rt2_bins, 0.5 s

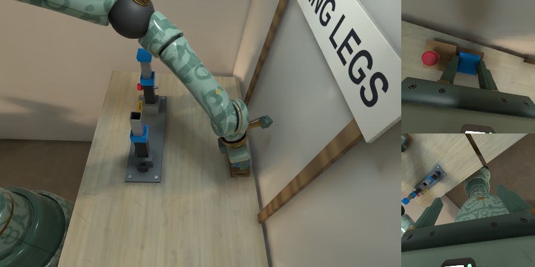R 347 37 546, 0 0 -100, 0 -100 0, 110. L 577 412 52, 32 16 -93, 45 -89 0, 38. Base. Camera 540 40 654, -14 55 -82, 93 37 9

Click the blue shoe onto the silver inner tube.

0 128 128 128 128 128 128 0 115 119 165 128 128 83 189 128 128 128
